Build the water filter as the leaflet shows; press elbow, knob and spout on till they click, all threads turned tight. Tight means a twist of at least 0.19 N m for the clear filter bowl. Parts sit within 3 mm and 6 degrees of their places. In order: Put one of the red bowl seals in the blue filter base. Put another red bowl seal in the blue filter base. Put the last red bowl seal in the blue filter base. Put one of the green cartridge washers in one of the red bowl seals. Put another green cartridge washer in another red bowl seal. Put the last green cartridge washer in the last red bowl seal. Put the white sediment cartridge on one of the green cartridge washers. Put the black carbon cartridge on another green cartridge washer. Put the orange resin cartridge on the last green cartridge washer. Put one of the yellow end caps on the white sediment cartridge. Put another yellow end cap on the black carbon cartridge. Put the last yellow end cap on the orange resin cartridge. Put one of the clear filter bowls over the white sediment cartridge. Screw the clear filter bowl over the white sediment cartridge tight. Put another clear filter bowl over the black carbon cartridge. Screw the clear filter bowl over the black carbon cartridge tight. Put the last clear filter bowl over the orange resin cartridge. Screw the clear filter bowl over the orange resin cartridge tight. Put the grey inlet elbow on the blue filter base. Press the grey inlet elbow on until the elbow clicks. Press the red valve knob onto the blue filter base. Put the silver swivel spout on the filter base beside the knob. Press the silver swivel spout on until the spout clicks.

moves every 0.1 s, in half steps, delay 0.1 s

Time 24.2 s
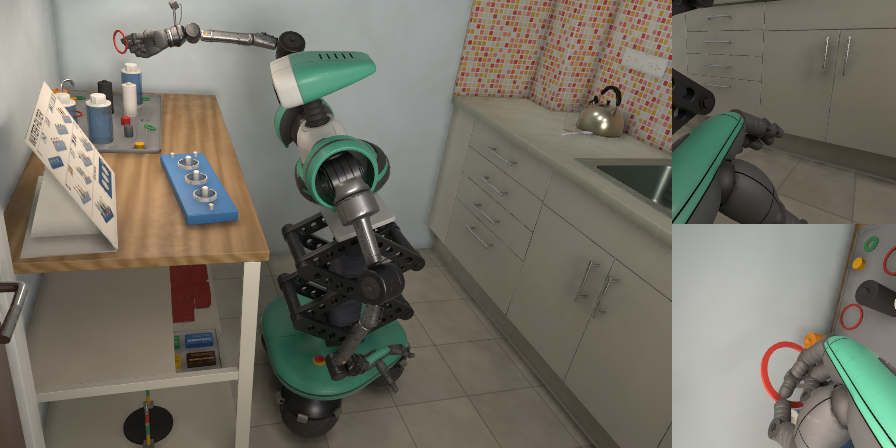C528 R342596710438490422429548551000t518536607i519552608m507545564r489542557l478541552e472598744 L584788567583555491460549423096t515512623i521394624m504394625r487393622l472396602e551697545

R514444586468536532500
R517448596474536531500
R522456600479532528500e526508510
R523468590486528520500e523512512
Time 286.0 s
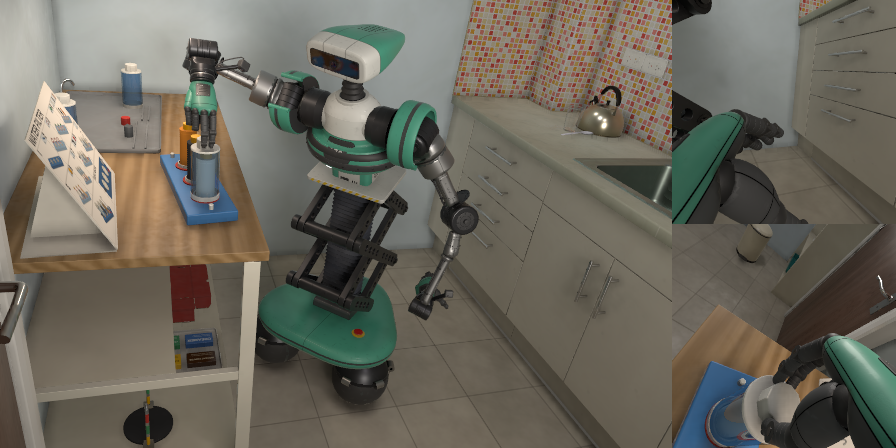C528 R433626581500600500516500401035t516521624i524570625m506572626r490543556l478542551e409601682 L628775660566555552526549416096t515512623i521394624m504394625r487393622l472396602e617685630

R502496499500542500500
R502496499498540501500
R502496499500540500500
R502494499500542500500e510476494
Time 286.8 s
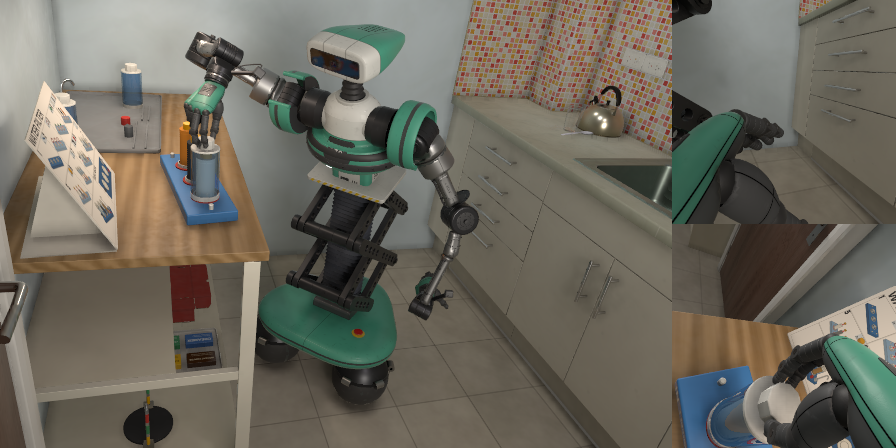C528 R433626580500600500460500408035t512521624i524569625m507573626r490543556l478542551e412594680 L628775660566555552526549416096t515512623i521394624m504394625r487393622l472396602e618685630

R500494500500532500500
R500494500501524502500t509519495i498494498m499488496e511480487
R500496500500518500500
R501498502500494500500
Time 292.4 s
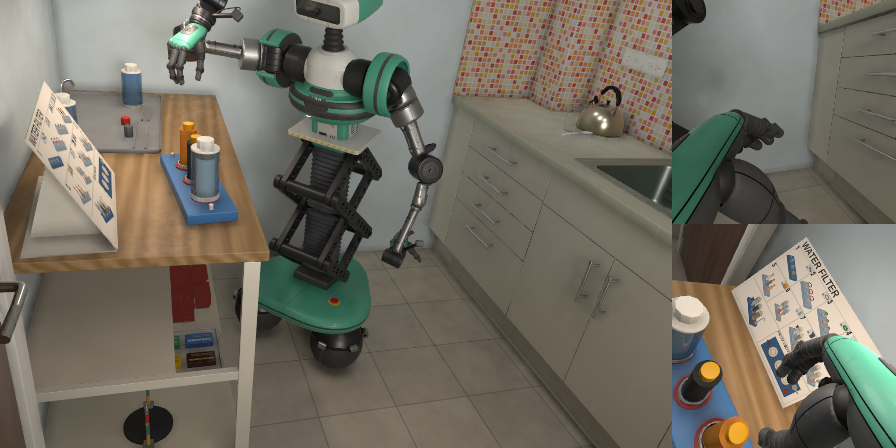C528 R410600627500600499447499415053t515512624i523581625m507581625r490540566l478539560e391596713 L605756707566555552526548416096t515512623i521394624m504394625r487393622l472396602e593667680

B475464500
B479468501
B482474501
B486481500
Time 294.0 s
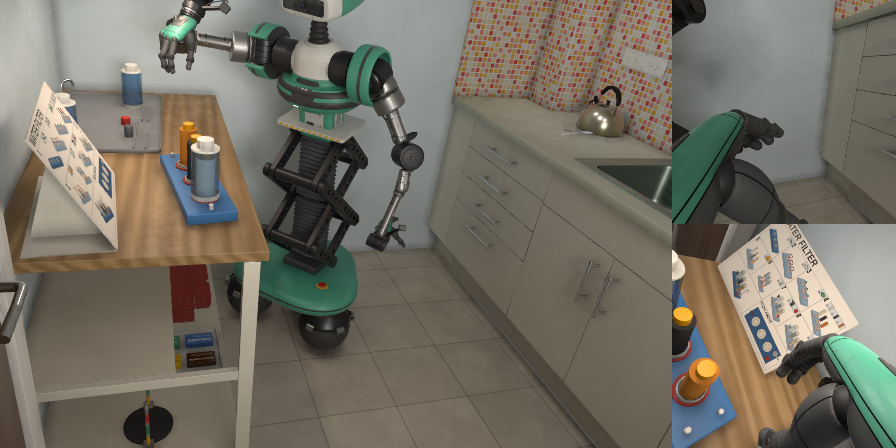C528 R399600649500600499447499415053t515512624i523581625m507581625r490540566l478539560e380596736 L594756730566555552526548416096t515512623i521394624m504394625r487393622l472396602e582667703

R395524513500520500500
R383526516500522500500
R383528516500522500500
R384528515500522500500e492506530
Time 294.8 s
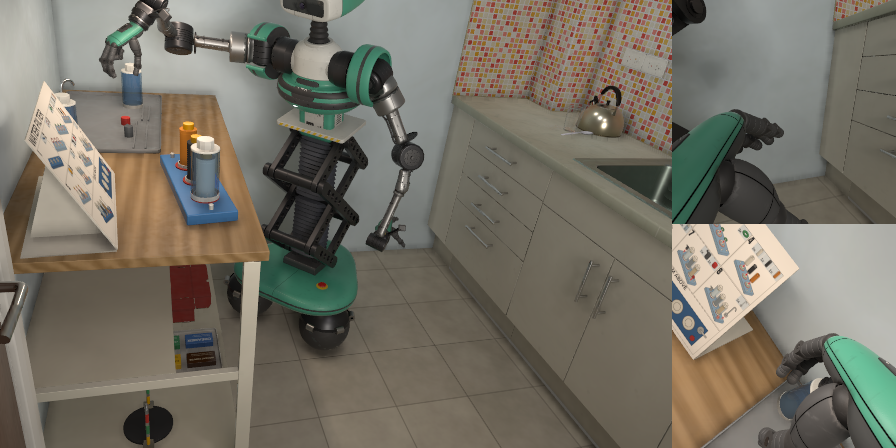C528 R359609655500600500426500432053t515512624i523581625m507581625r490540566l478539560e377600747 L594756730566555552526548416096t515512623i521394624m504394625r487393622l472396602e583667703

R384528515499522503500
R384526515499522503500
R384528515501522502500e506494478
R385528512500522500500e511490466
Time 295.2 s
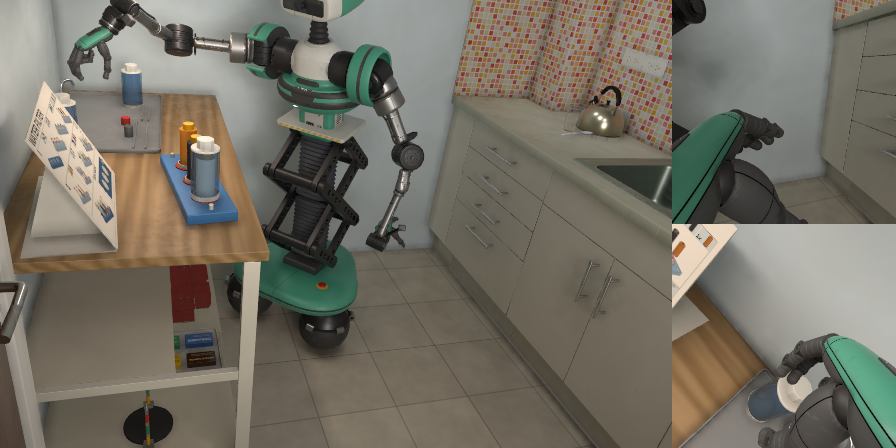C528 R333616658500600500416500447053t515512624i523581625m507581625r490540566l478539560e377601745 L594756730566555552526548416096t515512623i521394624m504394625r487393622l472396602e583667703

R391530511499522503500e513488458
R424538508499516503500
R459542505499508503500
R487530501
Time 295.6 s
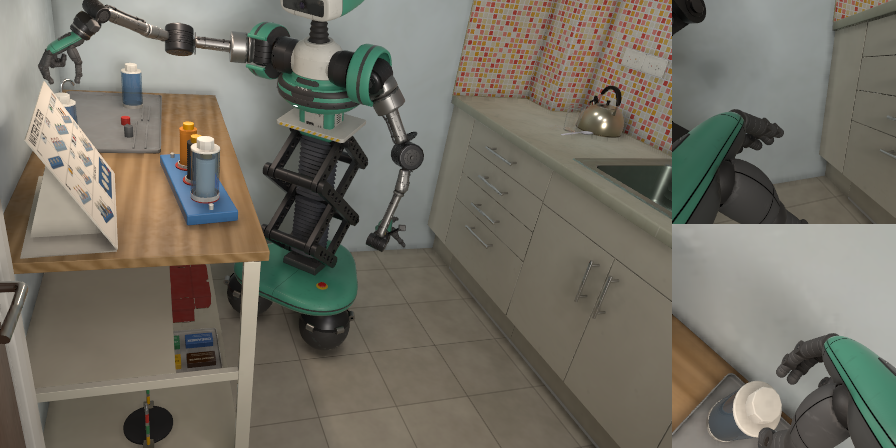C528 R312622661501600500409501459054t515512624i523581625m507581625r490540566l478539560e379599738 L594756730566555552526548416096t515512623i521394624m504394625r487393622l472396602e582667703

R495510498
R501500497
hold
hold
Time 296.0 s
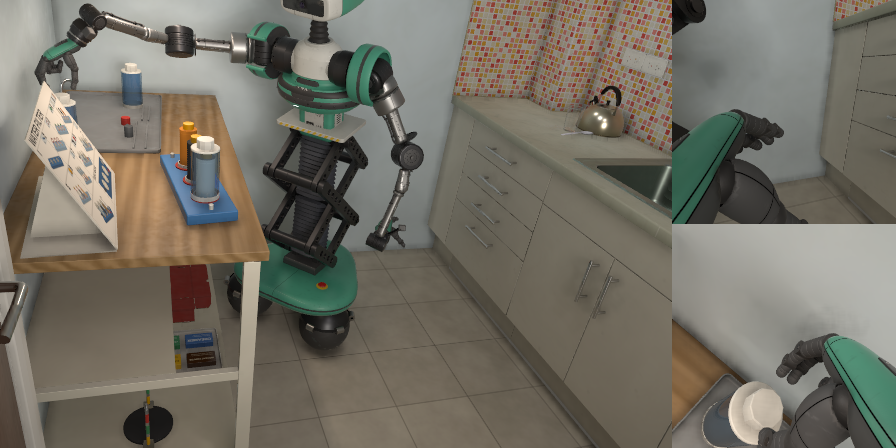C528 R310626661500600500408500460054t515512624i523581625m507581625r490540566l478539560e379601738 L594756730566555552526548416096t515512623i521394624m504394625r487393622l472396602e582667703

R499510503500502500500
R500522504t500503500i500497501m500497500
R500538504t500505500i500495501m500495500
R499542503t500505500
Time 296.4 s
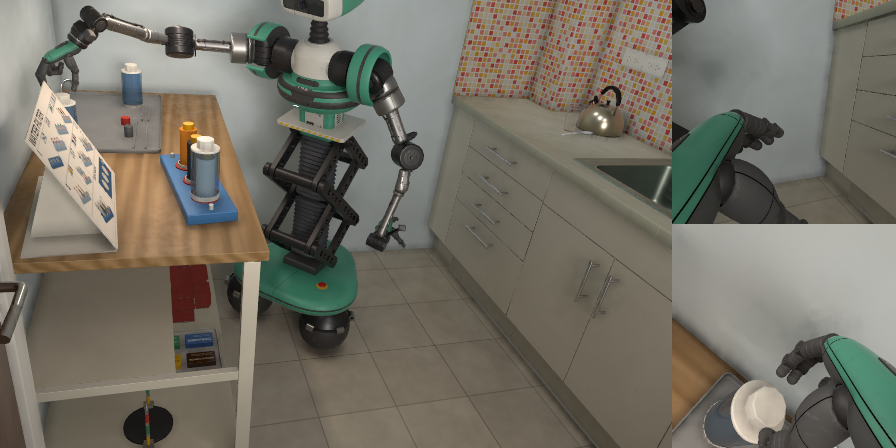C528 R310628661500600500408500460053t515513624i523580625m507581625r490540566l478539560e379602739 L594756730566555552526548416096t515512623i521394624m504394625r487393622l472396602e582667703

R500530500t500504500i500495500m500495500
Rt500504500i500494500m500495500
R502500499t500504500i500494500m500495500
Rt500504500i500494500m500495500
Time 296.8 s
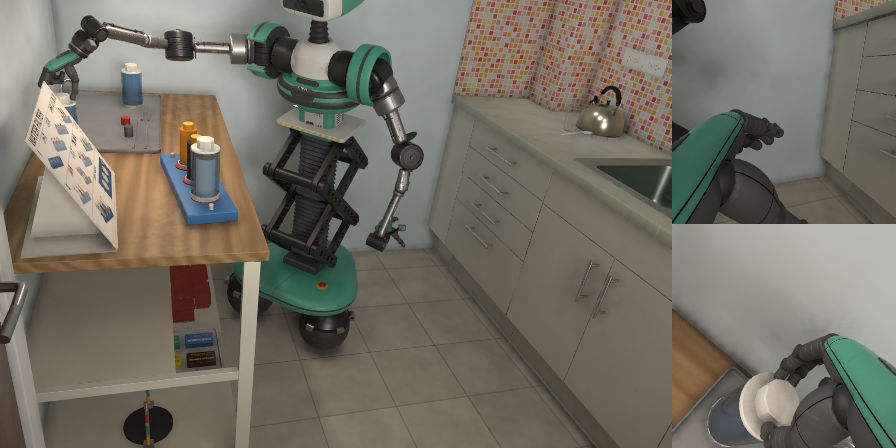C528 R310634662500600500408500461041t515518624i523574626m507574625r490540566l478539560e378605740 L594756730566555552526548416096t515512623i521394624m504394625r487393622l472396602e582667703

Rt500499500i500498499m500499500
R500500500502500499500t501508499i500495499m499497499l501500499
Rt501517497i499492498m499494498r500500497l501500497
Rt502524495i499489498m499491497
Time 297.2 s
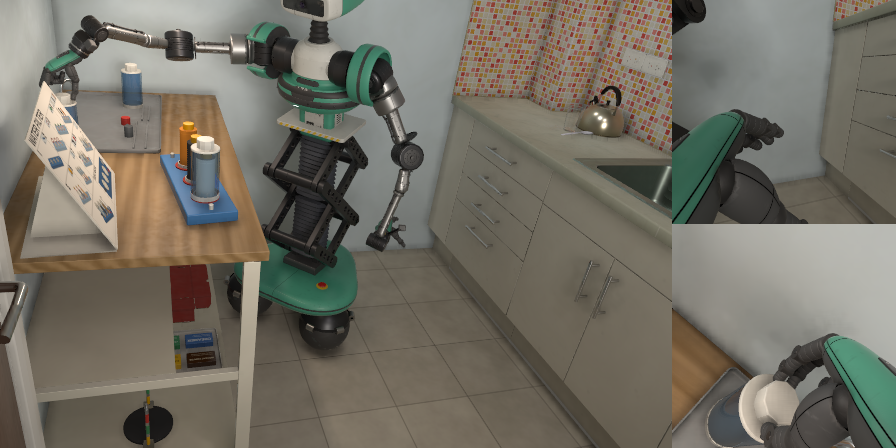C528 R310634662500600500408500460038t515518624i524571626m506572625r490540566l479539560e378605740 L594756730566555552526548416096t515512623i521394624m504394625r487393622l472396602e582667703

Rt502522495i499489497m500491497r500500497
R503490501t502523495i499487497m500489497r500500497l501500498
R511472499498498501500l501500498
R535456489497490504500r500500497l500500498
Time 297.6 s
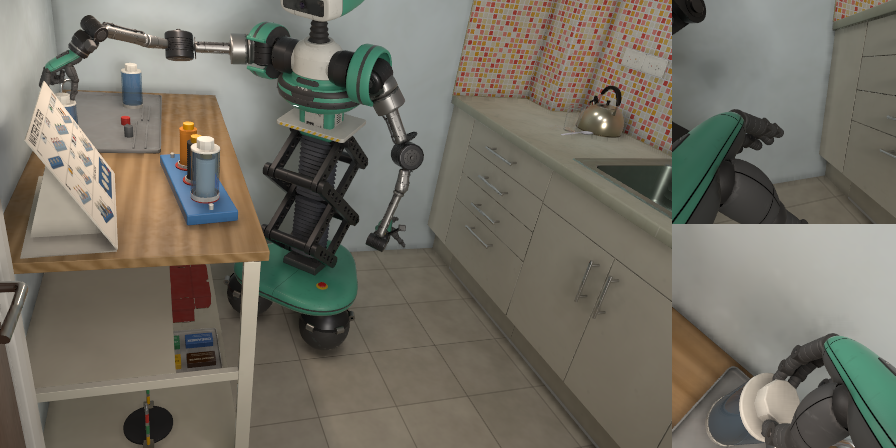C528 R310634662500600501408501461036t515520624i524571626m506571625r490540562l479539557e378605740 L594756730566555552526548416096t515512623i521394624m504394625r487393622l472396602e582667703

R571452479498482505500m500490497r500500497l500500498
R596454471497476506500
R605456466497472506500t502523494r499501497l500501498e493496525
R605456466497472506500e495492516
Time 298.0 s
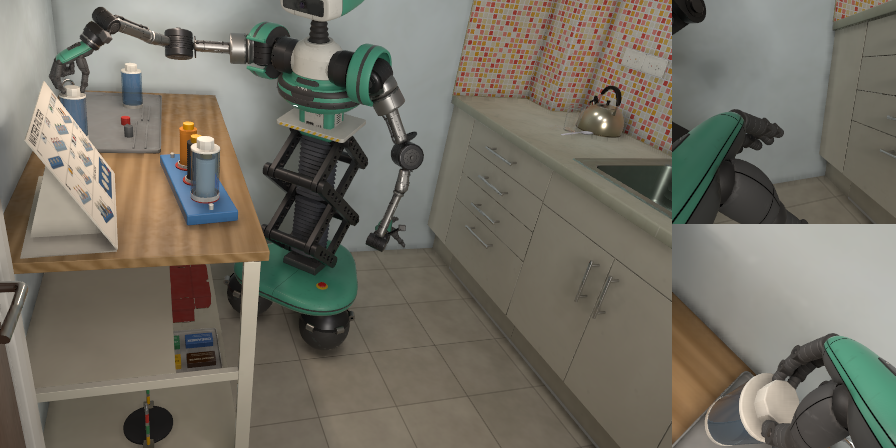C528 R322626658497600499413497451035t515520625i524570626m506571625r491540559l479539554e377604744 L594756730566555552526548416096t515512623i521394624m504394625r487393622l472396602e582667703

R605456466498472505500e499488510
R606456468496472505500r500501499l500501498e500492500
R606456468496472505500e501490490
R606456468497472506500
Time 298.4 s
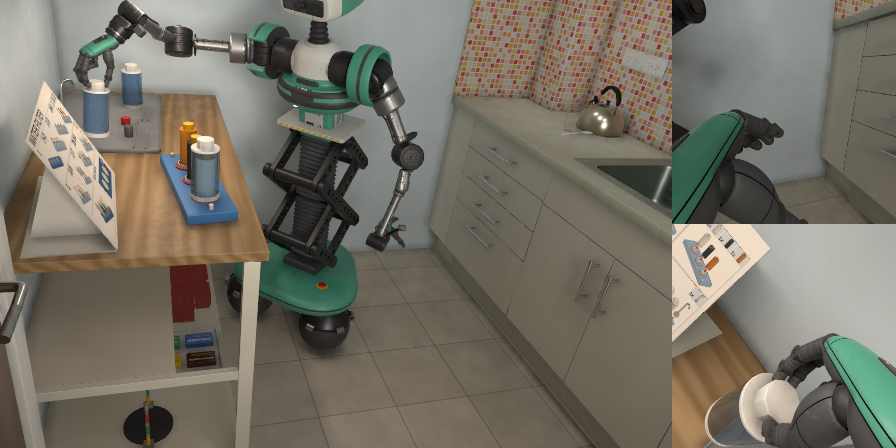C528 R342617651492600496424491435035t515520624i524571626m506571625r490541557l478541552e376603747 L594756730566555552526548416096t515512623i521394624m504394625r487393622l472396602e583667703

R605456466497472506500t503522494i498487497r500502499
R605454466497472506500
R603454467498472505500
R600450466500474504500
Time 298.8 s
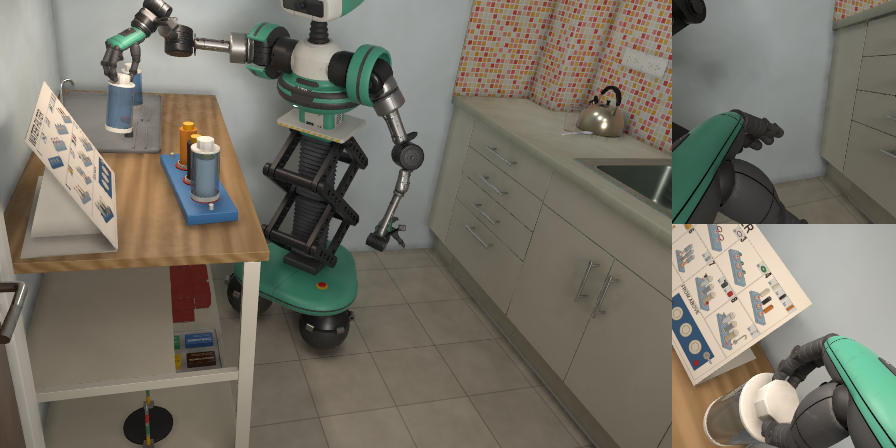C528 R363609644489599492438487422035t515520624i524571626m506571625r490543556l478541551e377601743 L594756730566555552526548416096t515512623i521394624m504394625r487393622l472396602e583667703

R598446466504474503500e520470450
R596444462508474502500e528460440
R593442461511474503500
R594442459513474502500
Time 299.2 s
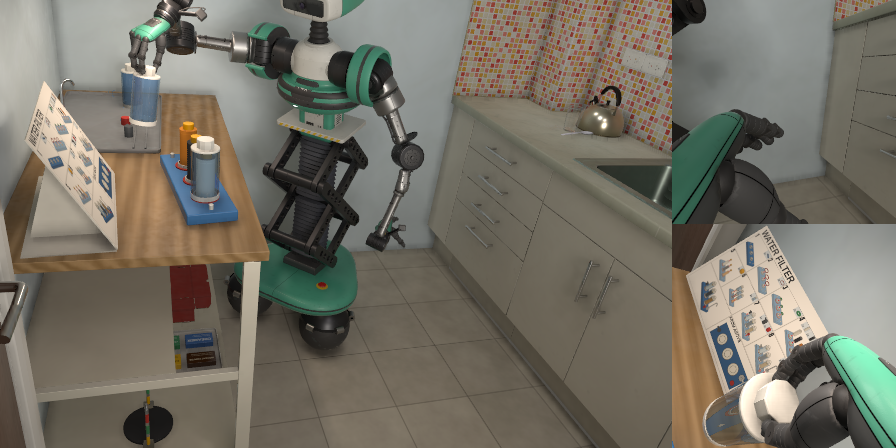C528 R382599637487599492454487412035t515520624i524571626m506571625r490543556l478541551e381596733 L594756730566555552526548416096t515512623i521394624m504394625r487393622l472396602e583667703

R593450452513474502500
R591462442511474499500
R587478430508476493500
R580496423505478488500
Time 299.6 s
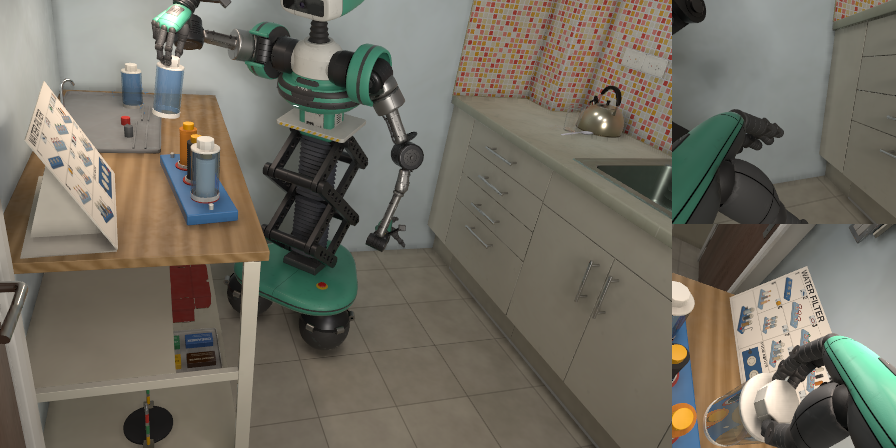C528 R401589627488599498471495404035t515520624i524571626m506571625r490543556l478541551e392588718 L594756730566555552526548416096t515512623i521394624m504394625r487393622l472396602e582667703

R572512416501480486500
R560522423501482486500
R545522438501486490500
R526514460499492494500
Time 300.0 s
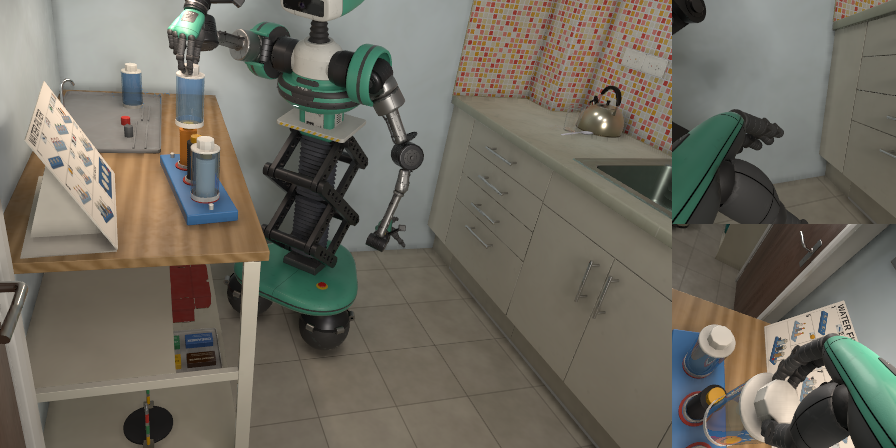C528 R414590613496600500484499401035t515520624i524571626m506571625r490543556l478541551e406585705 L594756730566555552526548416096t515512623i521394624m504394625r487393622l472396602e582667703

R511504482
hold
hold
hold
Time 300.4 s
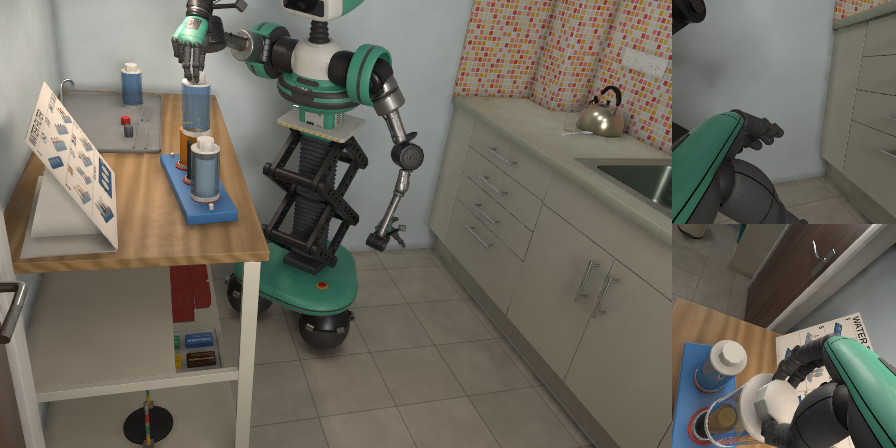C528 R419592605500600500489500401035t515520624i524571626m506571625r490543556l478541551e411585702 L594756730566555552526548416096t515512623i521394624m504394625r487393622l472396602e582667703

R502508495
R504518491
R503540494499500498500e485518502
R503554496
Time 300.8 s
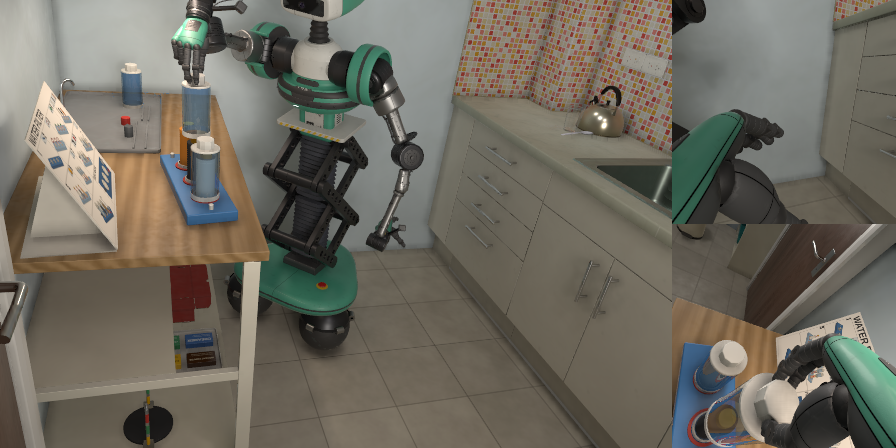C528 R419593605500600500488500401035t515520624i524571626m506571625r490543556l478541551e411586701 L594756730566555552526548416096t515512623i521394624m504394625r487393622l472396602e582667703

R498566501
R500566500
R499572503
R501572502
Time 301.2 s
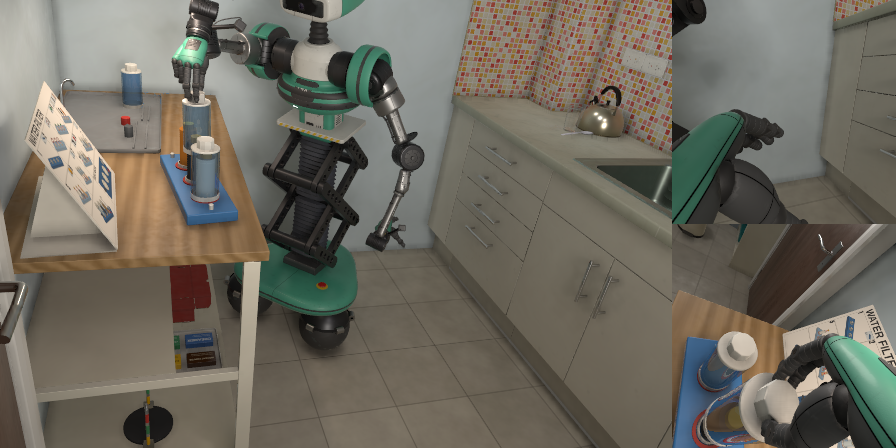C528 R420606604500600499488499401035t515520624i524571626m506571625r490543556l478541551e406593703 L594756730566555552526548416096t515512623i521394624m504394625r487393622l472396602e583667703

R501566502
R500556500
R500540500
R500526500
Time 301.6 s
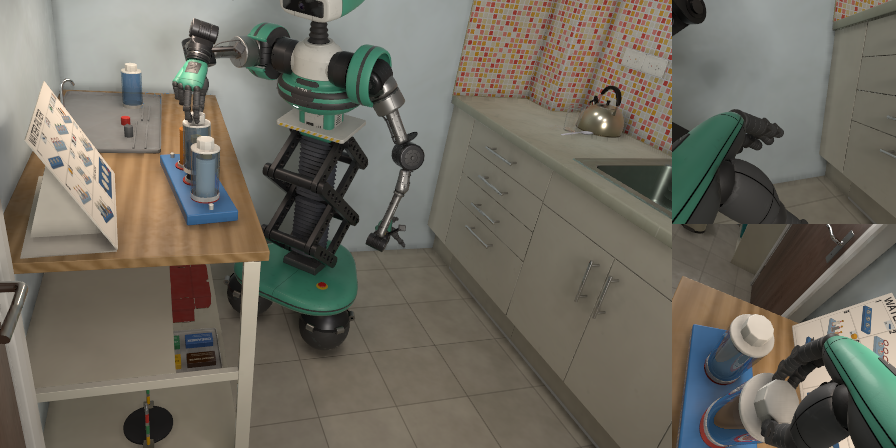C528 R420620604500600500488500401035t515520624i524571626m506571625r490543556l478541551e402601705 L594756730566555552526548416096t515512623i521394624m504394625r487393622l472396602e583667703

R501516502
R501514502
hold
hold
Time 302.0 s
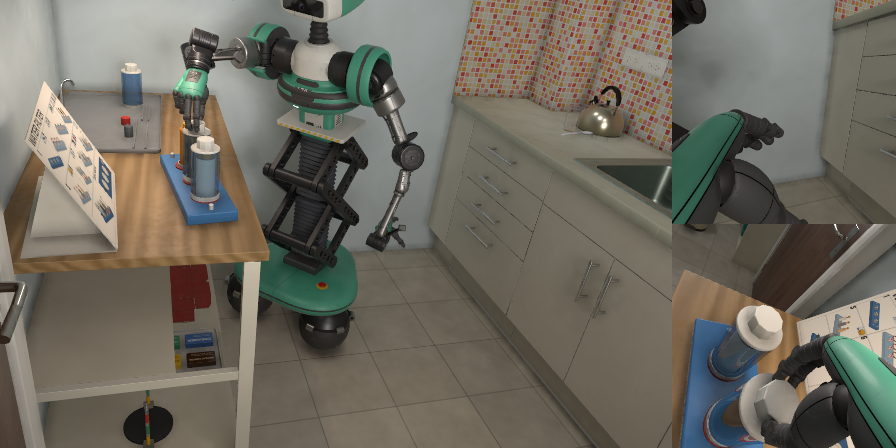C528 R420625604500600499488499401035t515520624i524571626m506571625r490543556l478541551e401604705 L594756730566555552526548416096t515512623i521394624m504394625r487393622l472396602e583667703

R501502502502534499500e507488496
R500502500502568499500t502521495i497487497
R501502502502590499500
R501502502500592500500
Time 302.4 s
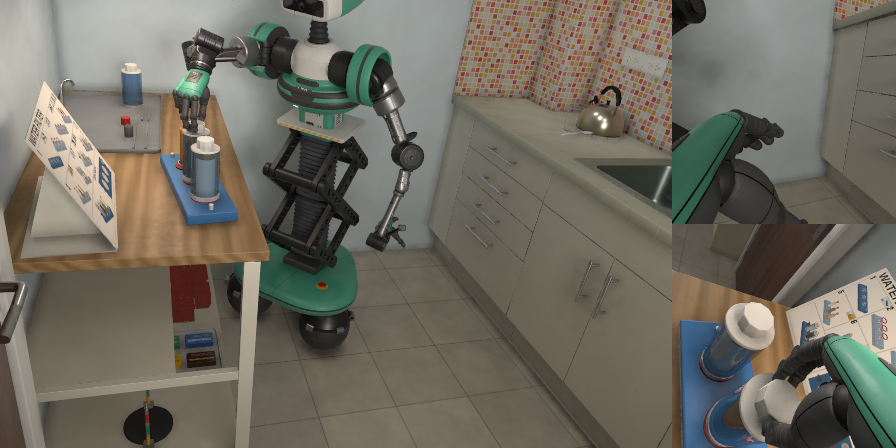C528 R420625604501600500475500403035t515521624i524571626m506571625r490543556l478541551e403602704 L594756730566555552526548416096t515512623i521394624m504394625r487393622l472396602e582667703

R499502503500592500500t502520496m500490497
R499502503500592500500e575474458
R499504503503590501500t502520496i499488497m500491497e593462457
R499506503503586501500t502516497i499490498m500493498e606456463
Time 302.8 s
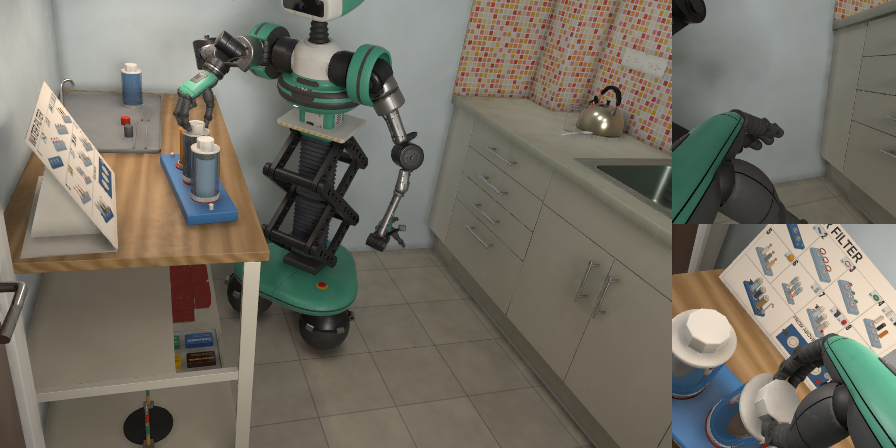C528 R420625604501600499418500442036t515520624i523571626m506571625r490543556l478541551e414598697 L594756730566555552526548416096t515512623i521394624m504394625r487393622l472396602e582667703

R499502503501558502500t501506499i499496499m500497499
R499498503t500499500i499501500m500501500e537478493
Ri499501500m500501500
R499498503500494500500t500498500i500502500m500502500
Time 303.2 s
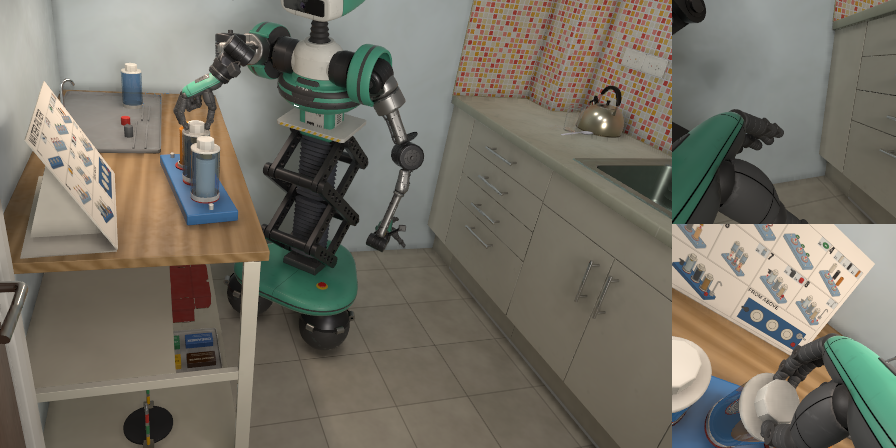C528 R420625604500600500402500479037t515520624i523572626m507572625r490543556l478541551e429592692 L594756730565555552526548416096t515512623i521394624m504394625r487393622l472396602e582667703

R500498500500464500500t500498500i500502500m500502500
R500498500500428500500t500496500i500506500m500505500r500499501l500500501e404500533
R498498501500402500500t500496500i500506500m500506500r500498504l500499503
R498498501502392499500r500499503
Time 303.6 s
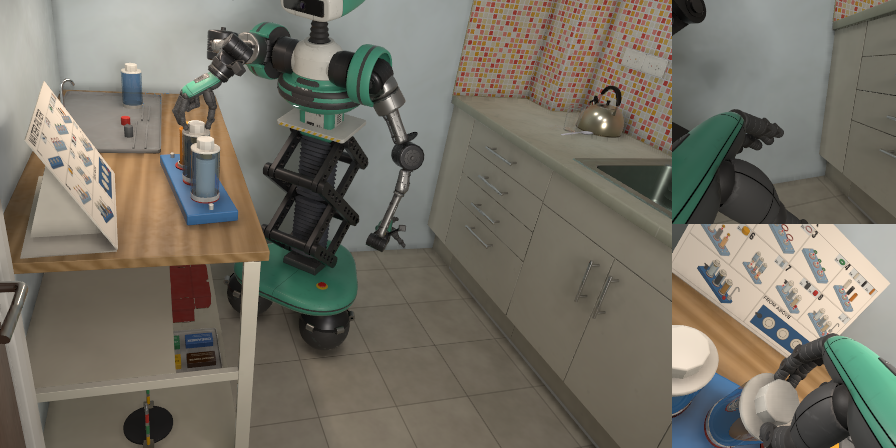C528 R420625604500600500410500457043t515516624i523575626m507575625r490543556l478541551e419591696 L594756730565555552526549416096t515512623i521394624m504394625r487393622l472396602e582667703

R500498500502388499500t500499500r500498506l501498506
R502498499500386500500r500499504l500500504
R502498499499384498500i501500500r500500504l500500502
R500498500499386498500t500501500i501499500m500499500r500500504l500500503
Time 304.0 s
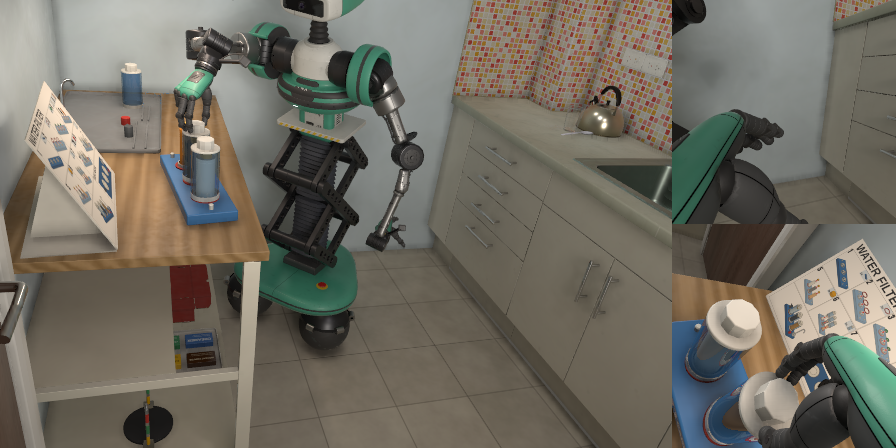C528 R420625604500600501455501411051t515514624i523580626m507580625r490541561l478539556e403596705 L594756730566555552526548416096t515512623i521394624m504394625r487393622l472396602e582667703

R500500500499388498500t500507500i500494500m500494500l501499503
R500502500499390498500t500512500i500488500m500488500
R502502499499412498500t500512500i500488500m500488500
R502500499497454499500t500501499i500499499m500500499
